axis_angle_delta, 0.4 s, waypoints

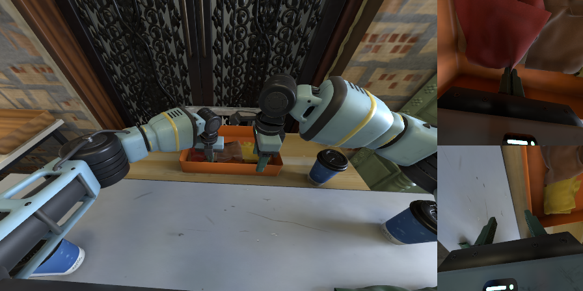R 506 -103 165, -1 0 -100, 100 0 -1, 60. L 620 63 14, 0 0 -100, 0 -100 0, 2. Base. Head 3 45. Camera 211 4 514, 71 4 -71, 5 -100 0

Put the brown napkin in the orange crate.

right position: 0.0 0.0 0.0
left position: 0.0 -1.7 -0.1; gripper: 0.0
base: 0.0 0.0 0.0
